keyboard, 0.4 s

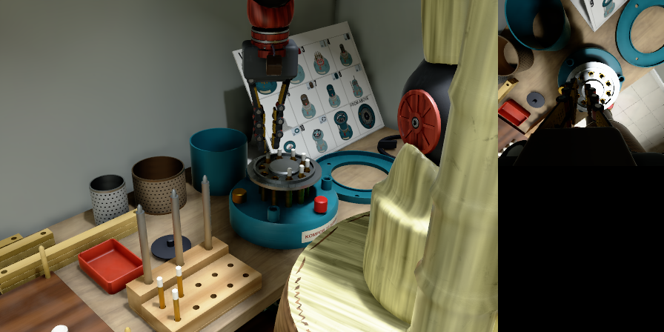R 33 398 871, 0 100 1, 100 0 9, 14. Camera 564, 0 46 89, 100 1 0

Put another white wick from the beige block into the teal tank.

> a29 r44 s58 q7 z4
